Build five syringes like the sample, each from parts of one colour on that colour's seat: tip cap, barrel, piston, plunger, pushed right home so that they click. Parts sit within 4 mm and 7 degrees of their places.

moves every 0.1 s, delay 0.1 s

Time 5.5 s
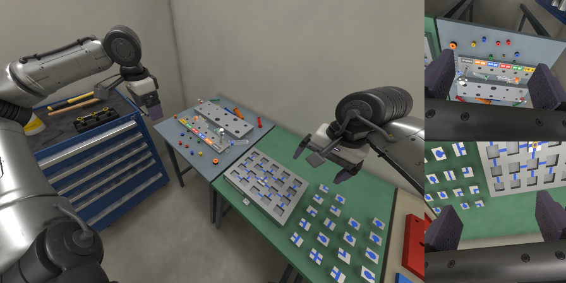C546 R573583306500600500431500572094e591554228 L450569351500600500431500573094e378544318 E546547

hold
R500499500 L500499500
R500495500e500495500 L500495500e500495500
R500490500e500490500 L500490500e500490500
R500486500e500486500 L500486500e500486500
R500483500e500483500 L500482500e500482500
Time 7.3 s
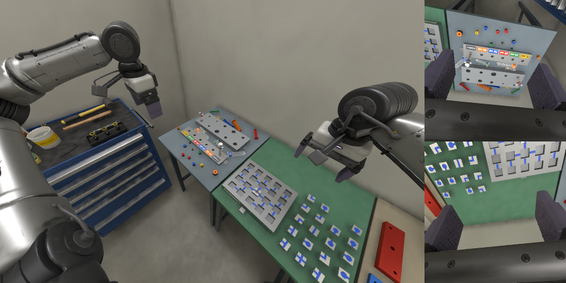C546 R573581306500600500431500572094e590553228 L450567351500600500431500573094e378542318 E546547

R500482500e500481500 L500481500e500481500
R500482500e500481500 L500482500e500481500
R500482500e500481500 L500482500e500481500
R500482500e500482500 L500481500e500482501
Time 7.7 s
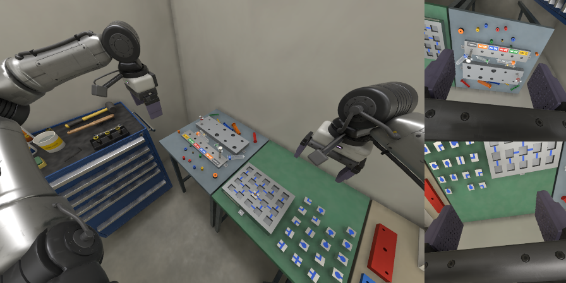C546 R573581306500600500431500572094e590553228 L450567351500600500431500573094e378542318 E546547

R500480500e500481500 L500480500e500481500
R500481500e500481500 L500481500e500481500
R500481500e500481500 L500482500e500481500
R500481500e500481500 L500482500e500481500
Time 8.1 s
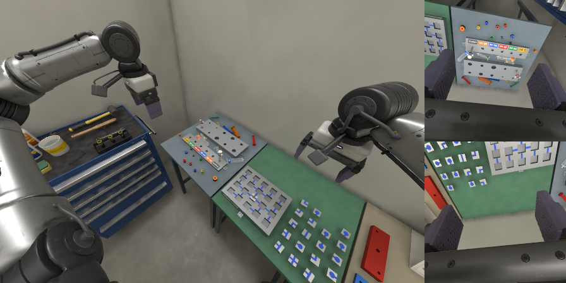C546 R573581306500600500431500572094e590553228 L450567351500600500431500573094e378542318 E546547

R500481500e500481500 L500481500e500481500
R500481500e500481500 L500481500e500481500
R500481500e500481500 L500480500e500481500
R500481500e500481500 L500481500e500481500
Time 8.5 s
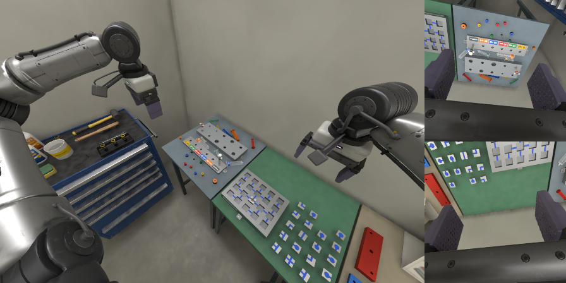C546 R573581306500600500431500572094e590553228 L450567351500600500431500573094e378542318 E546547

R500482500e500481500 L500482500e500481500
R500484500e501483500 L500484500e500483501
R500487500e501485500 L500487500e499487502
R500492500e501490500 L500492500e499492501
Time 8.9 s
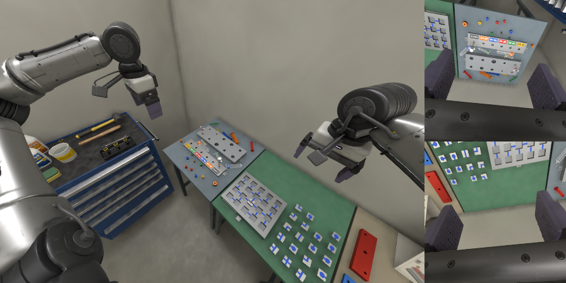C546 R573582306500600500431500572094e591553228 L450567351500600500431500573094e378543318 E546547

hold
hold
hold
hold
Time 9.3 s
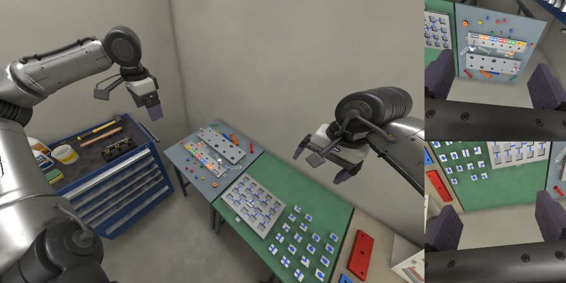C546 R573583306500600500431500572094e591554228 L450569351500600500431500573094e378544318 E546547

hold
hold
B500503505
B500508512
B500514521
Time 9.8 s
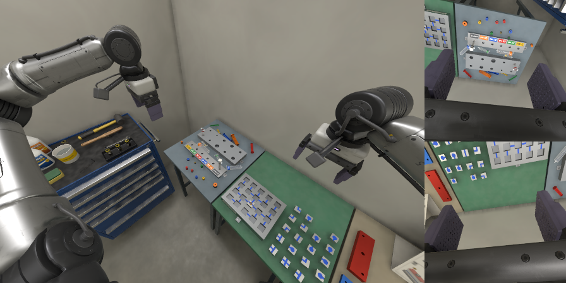C546 R573583306500600500431500572094e591554227 L450569351500600500431500573094e379544319 E546547

B500520529
B501526537
B502531544
B503537551
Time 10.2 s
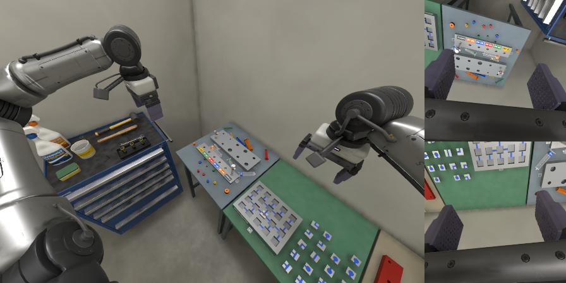C546 R573583306500600500431500572094e592554225 L450569351500600500431500573094e381544319 E546547

B505542557
B508547563
B511551569
B514555573
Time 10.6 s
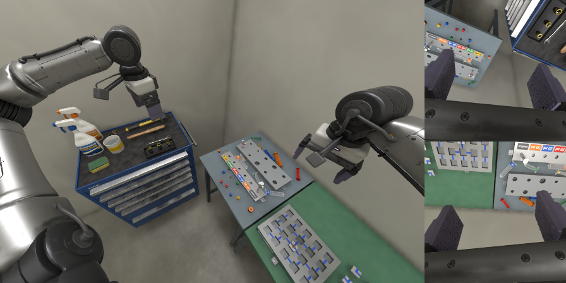C546 R573583306500600500431500572094e593554223 L450569351500600500431500573094e382544318 E546547

B518558577
B523560579
B527560581
B531560583
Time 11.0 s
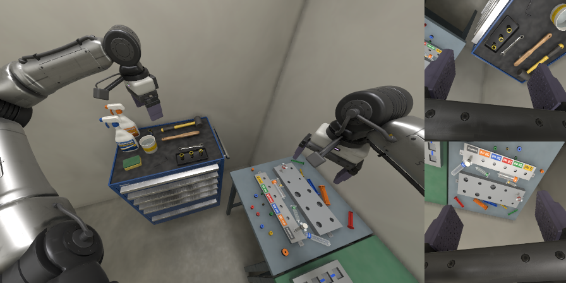C546 R573583306500600500431500572094e592554221 L450569351500600500431500573094e382544318 E546547

B535558583
B539555583
B541551582
B543547580
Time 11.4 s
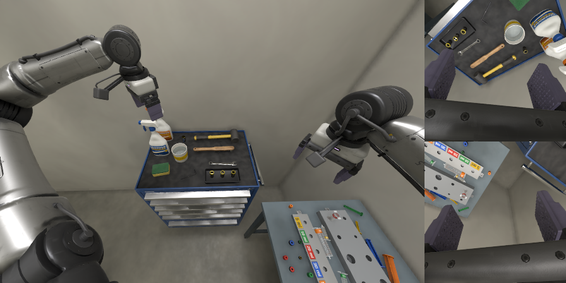C546 R573583306500600500431500572094e591554221 L450569351500600500431500573094e382544318 E546547

B544543576
B543538573
B541532569
B539526564
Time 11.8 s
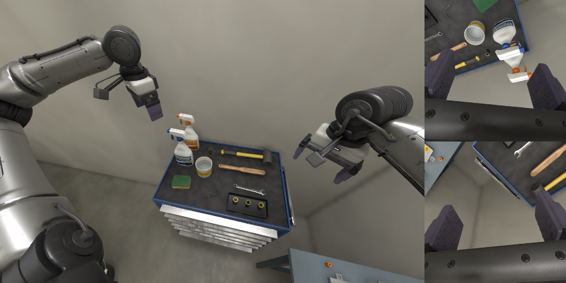C546 R573583306500600500431500572094e591554222 L450569351500600500431500573094e380544318 E546547

B536522557
B533518551
B528514545
L501501499 B523511538
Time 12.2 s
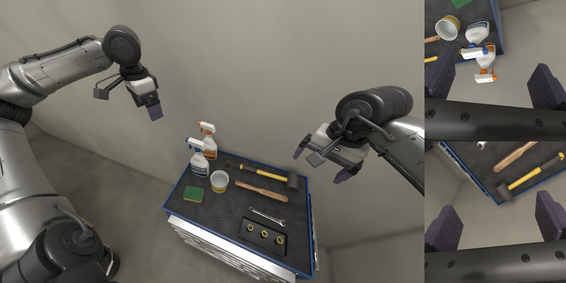C546 R573583306500600500431500572094e590554224 L450568351500600500431500573094e379544318 E546547

B519508530
B514505521
B508503513
hold
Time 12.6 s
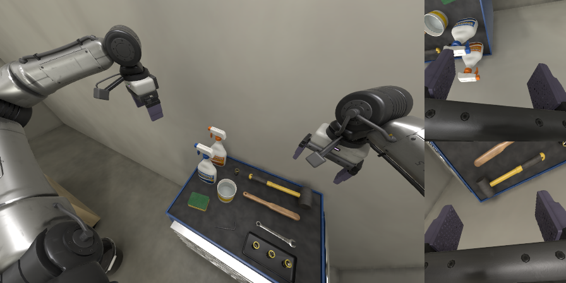C546 R573583306500600500431500572094e591554227 L450569351500600500431500573094e378544318 E546547

hold
hold
hold
hold
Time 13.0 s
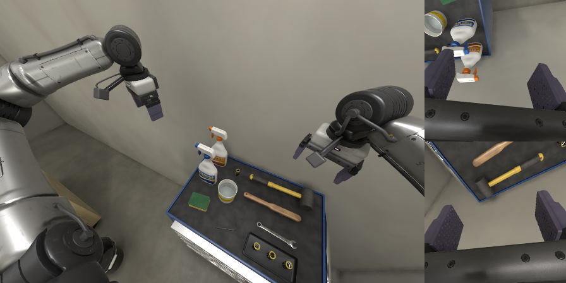C546 R573583306500600500431500572094e591554228 L450569351500600500431500573094e378544318 E546547

hold
E499500
E488501
E468503
E442506
E414510
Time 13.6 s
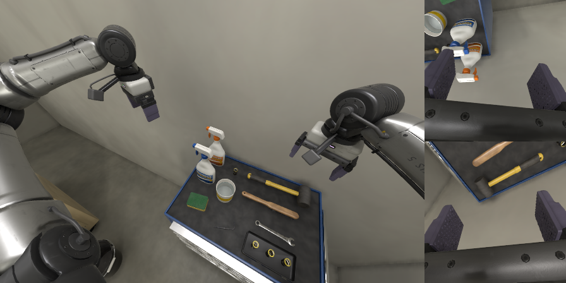C546 R570583309500600500428500569094e591554232 L445569348500600500428500569094e374544313 E544547

E388513
E365515
E347516
E335518
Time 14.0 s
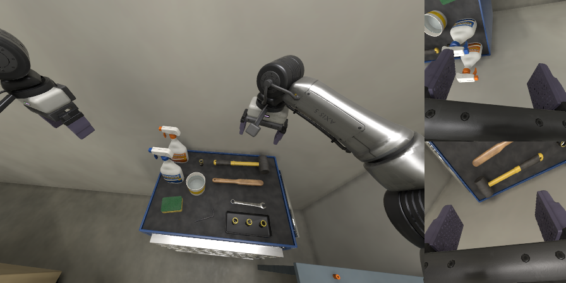C549 R531582331500600500405500533094e583553270 L401568314500600500406500533094e352543252 E519550

E328519
E328519
E333518
E345517
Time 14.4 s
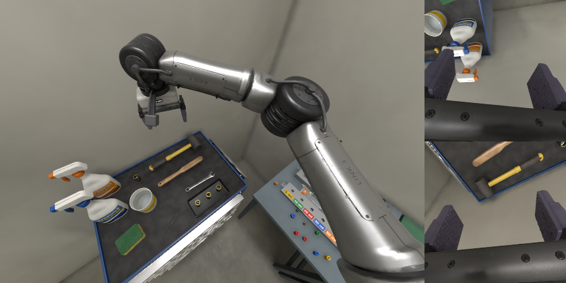C554 R458581327500600500408500461094e537552315 L372566228500600500408500462094e377541149 E477554

E361515
E383512
E409510
E439507
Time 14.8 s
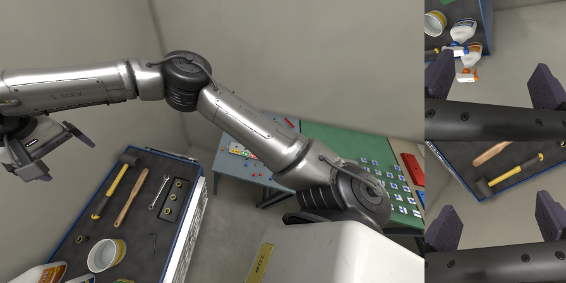C558 R412579284500600500448500414094e482551321 L401565153500600500448500415094e451540093 E441558

hold
hold
hold
hold
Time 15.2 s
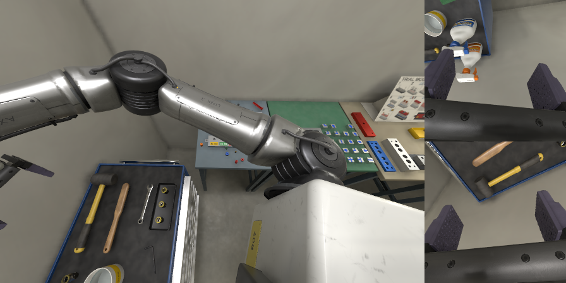C559 R403579264500600500467500406094e465550316 L420565135500600500467500406094e482540085 E429560

hold
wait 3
R500501500499501500500
R500503499497503500500
R501505497495504499500
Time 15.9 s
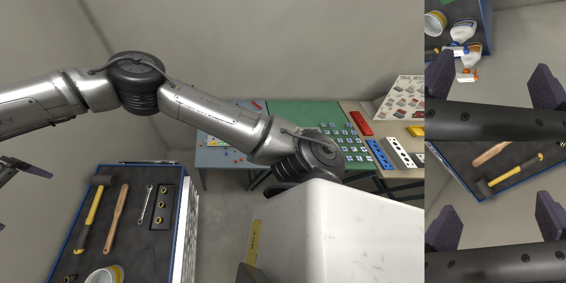C559 R403579264500600499466499406094e464550316 L420565134500600500467500405094e482540085 E429560

R502507496492506498500e502505507
R502508495490509498500e503505509
R502509495488512497500e503510511
R503511494485514495500e504513513
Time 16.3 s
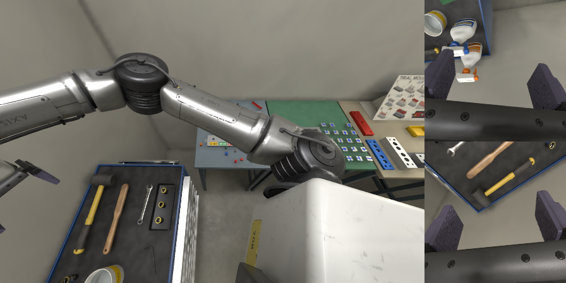C559 R404582262502599486456488411094e465553319 L420565134500600500467500405094e482540085 E429560

R504511492483517494500e506514516
R505510492481519492500e506517517
R505509491479521490500e507518518
R504508492478524487500e509520519
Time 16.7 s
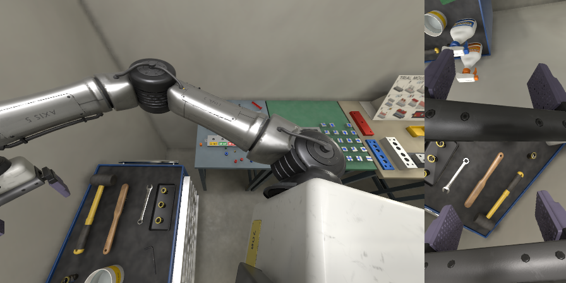C559 R406587259505591460433473431094e467559325 L420565134500600500467500405094e482540085 E429560

R504505494477527484500e510521520
R504502496475528481500e513523523
R503500498474529477500e516523523
R501499501472531473500
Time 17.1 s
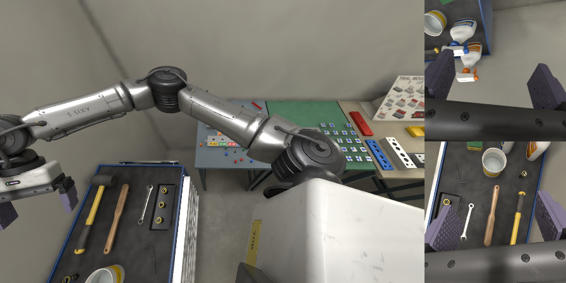C559 R407589256503570429406477474094e472568334 L420566134500600500467500405094e482540085 E429560

R498496506471532469500e520526523
R496495512470531466500e522523523
R494496518469531462500e525524523
R493498524467531459500e526525522
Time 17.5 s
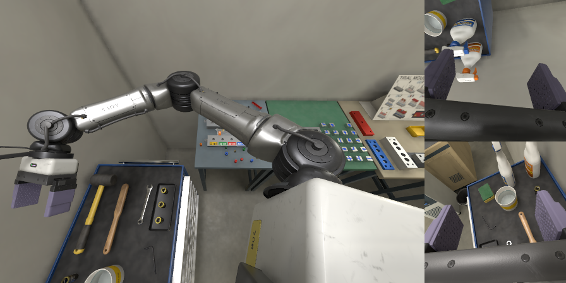C559 R406587260488535407406525521094e480578344 L420565134500600500467500405094e482540085 E429560

R491500531466530457500
R490504538464529455500
R489510544462528453500
R491517549461528452500
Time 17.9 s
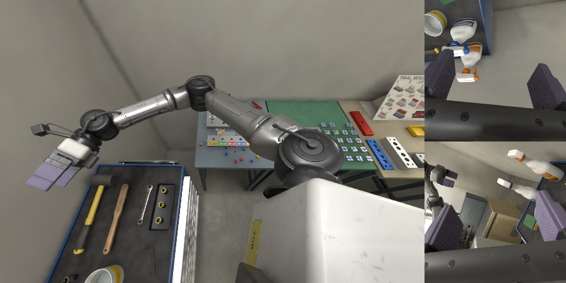C559 R402588274457503410457587523094e493588353 L420565134500600500467500405094e482540085 E429560

R494523553460527453500
R498531557458527454500
R503538558457528455500
R509545558457528455500
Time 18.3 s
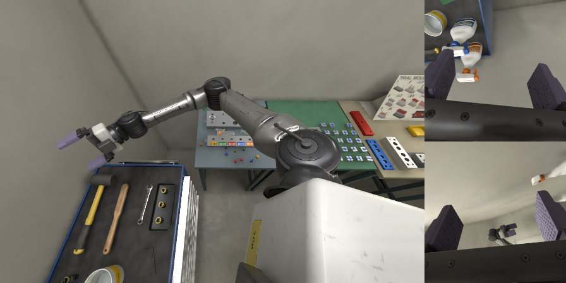C559 R400599298423497436525591467094e508595361 L420565134500600500467500405094e482540085 E429560

R517550556457529457500
R524553554458530460500e538505511
R532556550460531462500
R539555546462532464500
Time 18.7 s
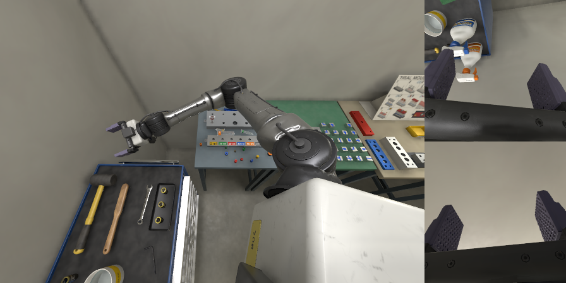C559 R409621322407522470536527411094e525599366 L420565134500600500467500405094e482540085 E429560

R546555539464533465500e534498507
R552553533467534467500e531495506
R556548528471534469500
R559543523474533471500
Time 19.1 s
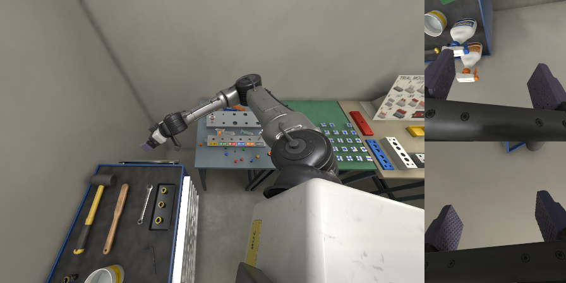C559 R430645338419559493486469406094e540598369 L420565134500600500467500405094e482540085 E429560

R561537518477533472500
R560531514481532473500
R559526510484530475500
R556521507487527477500
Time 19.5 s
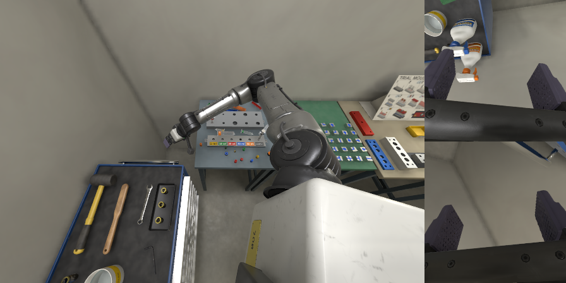C559 R456660346449586502431460440094e552595371 L420565134500600500467500405094e482540085 E429560

R553516504490525479500
R548511502492523481500
R544508501494520483500
R538505500496517485500
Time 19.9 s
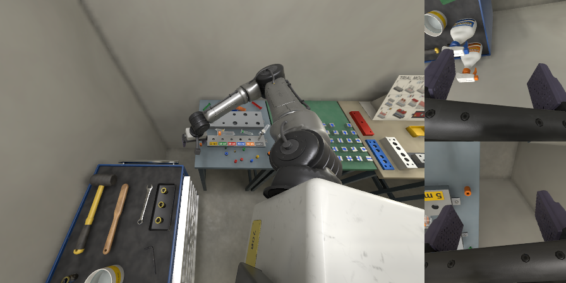C559 R479666347478598502405479476094e559590372 L420565134500600500467500405094e482540085 E429560

R532503499497514487500
R525502499497512490500
R519501499498509492500
R514500500499506494500
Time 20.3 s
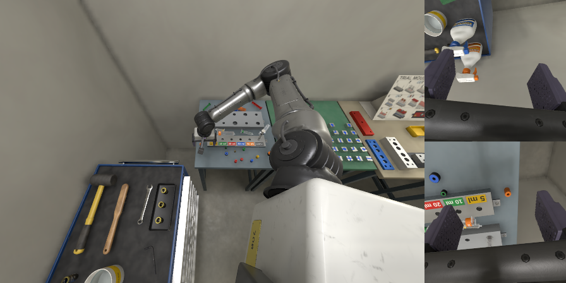C559 R492668347496600500400496496094e563587372 L420565134500600500467500405094e482540085 E429560

R507500500
R502500500500501499500
hold
hold
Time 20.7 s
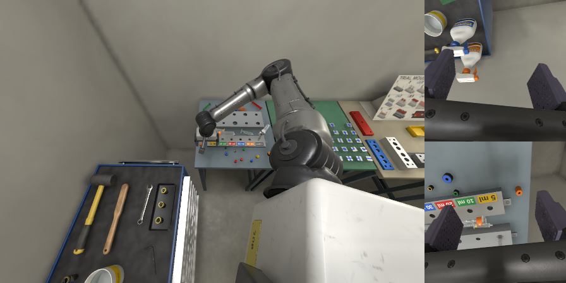C559 R495668347500600500400500501094e564586372 L420565134500600500467500405094e482540085 E429560

hold
R498503504500496500460
R495509508500490500460
R490520515500483500460
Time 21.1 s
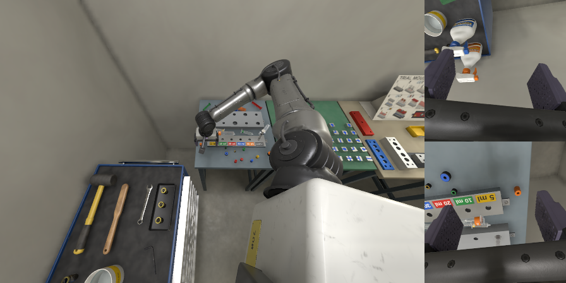C559 R494669348500600500400500496094e564586372 L420565134500600500467500405094e482540085 E429560

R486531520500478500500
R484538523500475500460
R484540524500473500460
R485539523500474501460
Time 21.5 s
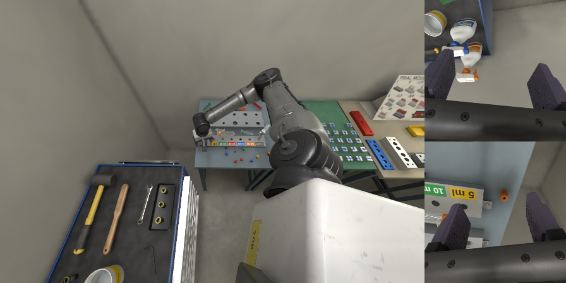C559 R488682357500600499407500463068e559594371 L420565134500600500467500405094e482540085 E429560

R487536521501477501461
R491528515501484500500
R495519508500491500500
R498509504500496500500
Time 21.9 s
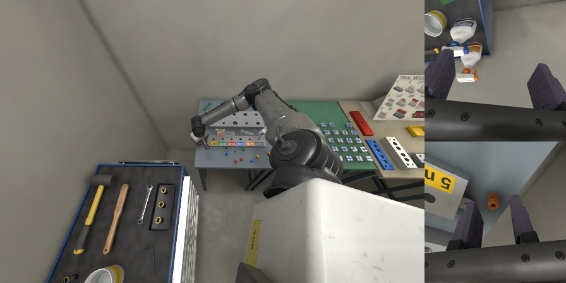C559 R483696364500600500421500438032e551603368 L420565134500600500467500405094e482540085 E429560

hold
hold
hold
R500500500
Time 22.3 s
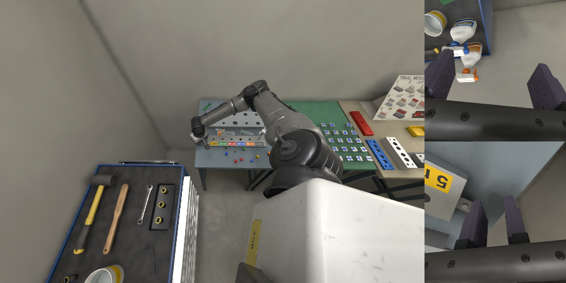C559 R483698365500600500423500436025e550605368 L420565134500600500467500405094e482540085 E429560

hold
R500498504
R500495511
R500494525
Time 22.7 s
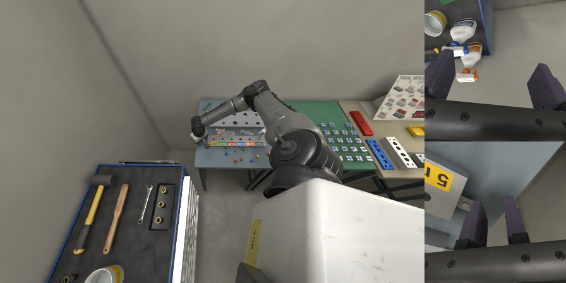C559 R483697366500600500423500436025e550604368 L420565134500600500467500405094e482540085 E429560

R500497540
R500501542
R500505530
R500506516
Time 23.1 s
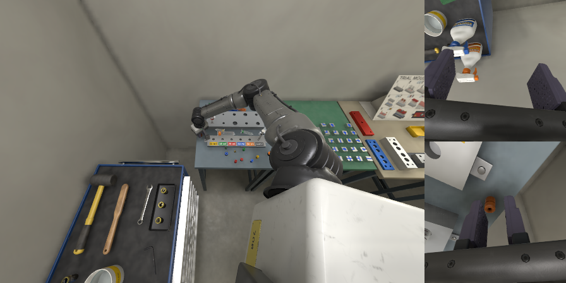C559 R483696381500600500423500437025e549604368 L420565134500600500467500405094e482540085 E429560

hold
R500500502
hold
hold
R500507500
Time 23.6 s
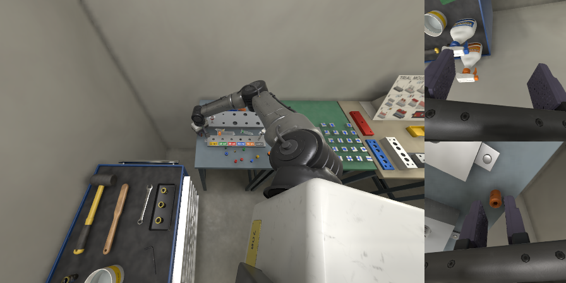C559 R483698384500600500423500436025e548605368 L420565134500600500467500405094e482540085 E429560

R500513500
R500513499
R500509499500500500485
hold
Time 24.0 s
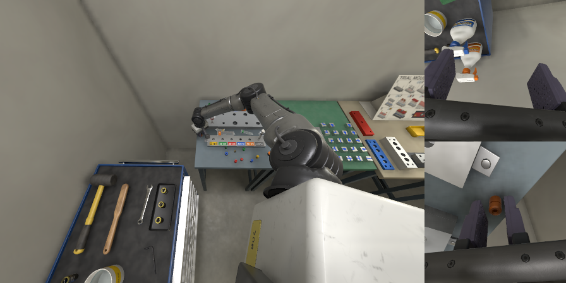C559 R483702384500600500423500437025e547607367 L420565134500600500467500405094e482540085 E429560

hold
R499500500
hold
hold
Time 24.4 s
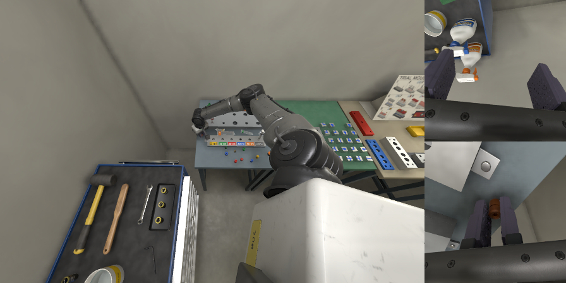C559 R483703384500600500423500437015e546608366 L420565134500600500467500405094e482540085 E429560

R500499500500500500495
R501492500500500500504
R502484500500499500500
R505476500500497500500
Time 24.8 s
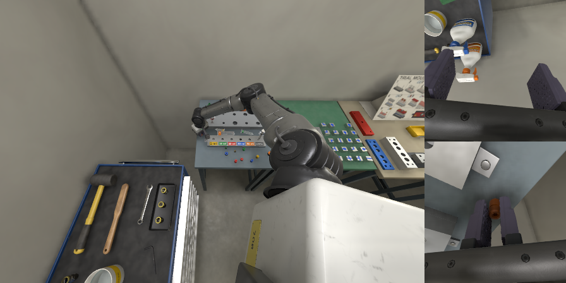C559 R483700384500600500423500436015e547607367 L420565134500600500467500405094e482540085 E429560

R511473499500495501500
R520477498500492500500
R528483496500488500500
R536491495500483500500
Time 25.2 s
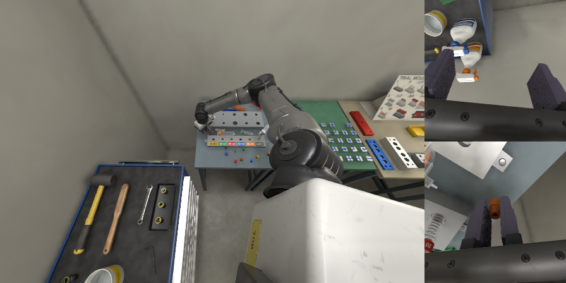C559 R489690383500600500430500429015e554599370 L420565134500600500467500405094e482540085 E429560

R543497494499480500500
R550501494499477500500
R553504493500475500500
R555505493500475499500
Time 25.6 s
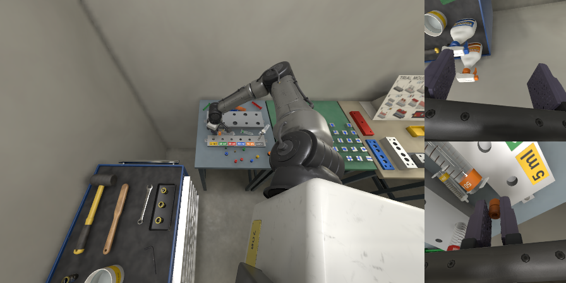C559 R509689381499600500455500411015e566588371 L420565134500600500467500405094e482540085 E429560

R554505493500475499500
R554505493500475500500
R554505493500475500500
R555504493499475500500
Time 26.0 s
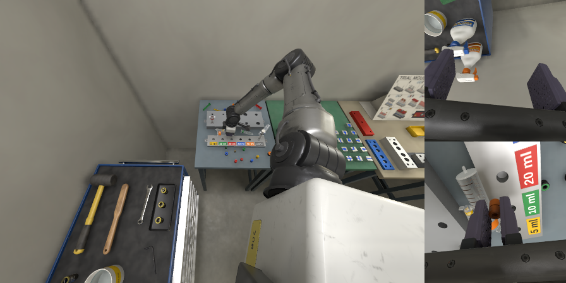C559 R532691377500600500492500400015e575577371 L420565134500600500467500405094e482540085 E429560

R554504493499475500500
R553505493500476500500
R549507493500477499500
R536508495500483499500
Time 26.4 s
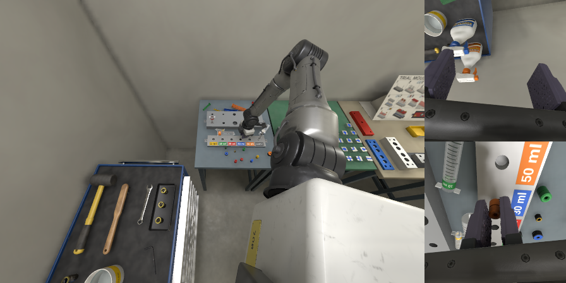C559 R556693374500600500528500404015e579569370 L420565134500600500467500405094e482540085 E429560

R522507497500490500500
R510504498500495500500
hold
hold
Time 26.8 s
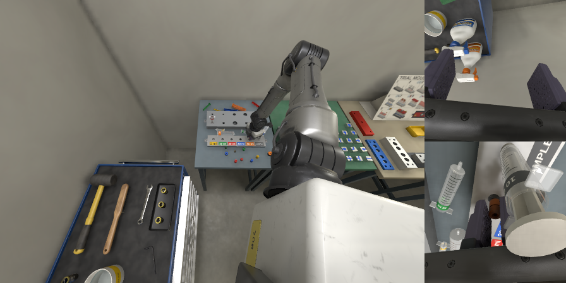C559 R564696373500600500542500409015e579569370 L420565134500600500467500405094e482540085 E429560

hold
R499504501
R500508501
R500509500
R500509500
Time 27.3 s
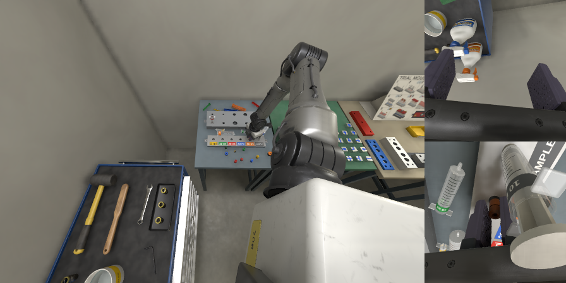C559 R564697373500600500542500409015e579571370 L420565134500600500467500405094e482540085 E429560

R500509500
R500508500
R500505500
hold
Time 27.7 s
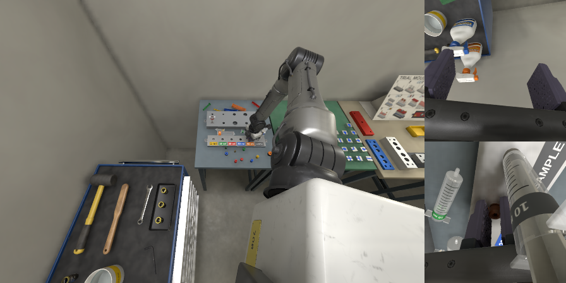C559 R564701374500600500542500409015e579574370 L420565134500600500467500405094e482540085 E429560

hold
R500501500500500500510
R500501500500500500509
hold
hold
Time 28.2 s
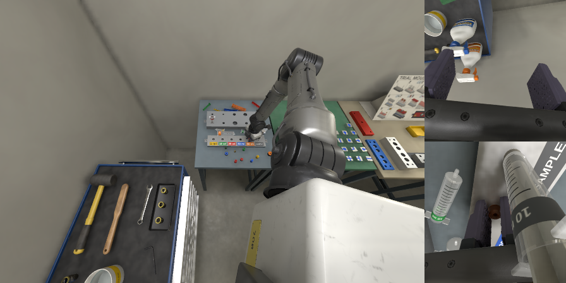C559 R564701374500600500542500409020e579575370 L420565134500600500467500405094e482540085 E429560

hold
R500499500
R500496500
R500491500
R500488496500502500500
